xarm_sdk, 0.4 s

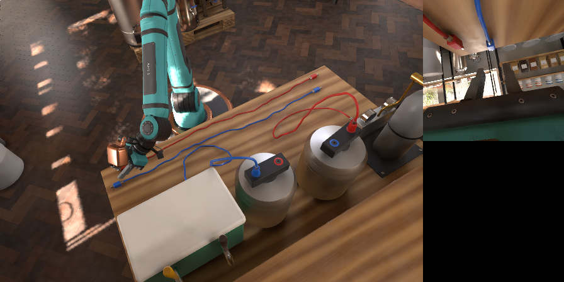R 432 -422 78, -4 -81 -59, 100 -5 0, 34. Camera 1039 -292 893, -53 22 -82, 50 86 -10
arm.set_servo_cartesian([432.5, -421.7, 77.9, -180.0, 54.1, 87.3])
arm.set_gripper_position(259)

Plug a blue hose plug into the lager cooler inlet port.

arm.set_servo_cartesian([433.4, -447.2, 33.5, -179.9, 54.1, 86.9])
